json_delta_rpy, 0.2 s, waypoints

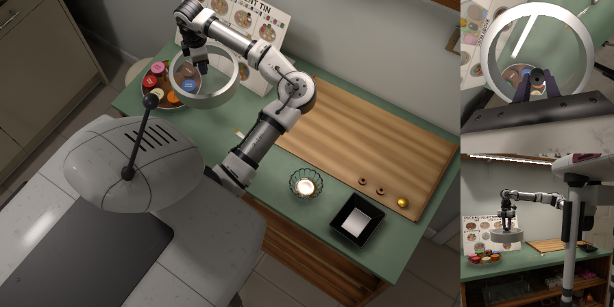R 626 307 208, 0 -1 -100, -69 -73 1, 27. Base. Camera 45 -337 1312, 31 32 -89, 58 -81 -9

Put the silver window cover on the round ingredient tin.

{"arm": {"position": {"x": -8.1, "y": 55.2, "z": -4.0}, "rotation": {"roll": 0.0, "pitch": 0.0, "yaw": 6.5}, "grip": 0.14}, "base": {"forward": -0.2, "left": -0.1, "turn_left": 0.0}}
